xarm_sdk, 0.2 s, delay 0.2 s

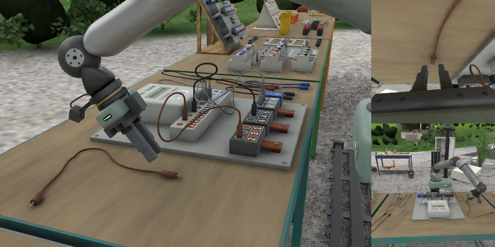R 511 294 853, -58 -10 -81, 17 -99 0, 21. Base. Camera 205 916 1170, 33 -88 -35, -94 -35 -1
arm.set_servo_cartesian([511.1, 293.9, 853.1, -179.9, 35.7, 9.7])
arm.set_gripper_position(165)
base.move(0.0, 0.0, 0.0)

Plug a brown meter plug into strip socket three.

arm.set_servo_cartesian([493.6, 288.5, 824.6, -179.7, 49.4, 1.2])
